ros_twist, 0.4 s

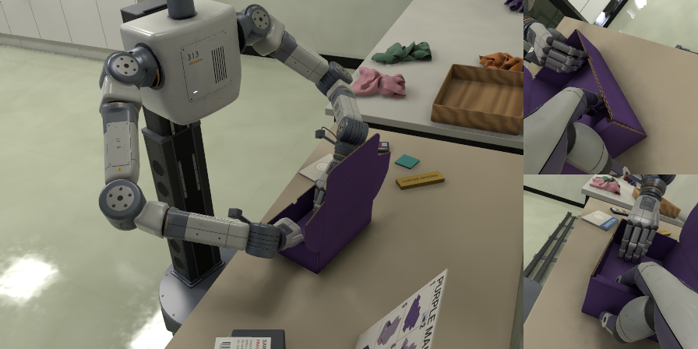R 460 -106 28, -35 15 -92, -3 98 17, 4, tips 15 37 122, 21 56 123, 5 56 123, -12 57 120, -27 59 109. L 449 121 17, 7 2 -100, -4 100 1, 96, tips 15 12 123, 21 -105 124, 4 -107 125, -13 -107 121, -28 -103 103. Base. Camera 1184 -814 964, -60 56 -57, 71 70 -7

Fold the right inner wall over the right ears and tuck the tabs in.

right_twist: {linear: {x: 0.008, y: 0.001, z: 0.071}, angular: {x: -0.05, y: -0.12, z: 0.01}}
right_gripper: {position: 0.011}
right_thumb: {thumb_x: -0.014, thumb_y: -0.099, thumb_z: 0.047}
right_index: {index_x: 0.002, index_y: 0.048, index_z: 0.018}
right_middle: {middle_x: -0.002, middle_y: 0.020, middle_z: 0.005}
right_ring: {ring_x: 0.000, ring_y: 0.016, ring_z: 0.001}
right_little: {little_x: -0.001, little_y: 0.015, little_z: 0.000}
left_twist: {linear: {x: 0.000, y: 0.000, z: 0.000}, angular: {x: 0.00, y: 0.00, z: 0.00}}
left_gripper: {position: 0.087}
left_thumb: {thumb_x: 0.000, thumb_y: -0.003, thumb_z: 0.000}
left_index: {index_x: 0.000, index_y: 0.000, index_z: 0.000}
left_middle: {middle_x: 0.001, middle_y: 0.002, middle_z: -0.003}
left_ring: {ring_x: 0.000, ring_y: 0.000, ring_z: 0.000}
left_little: {little_x: 0.000, little_y: 0.000, little_z: 0.000}
cmd_vel: {linear: {x: 0.000, y: 0.000}, angular: {z: 0.000}}
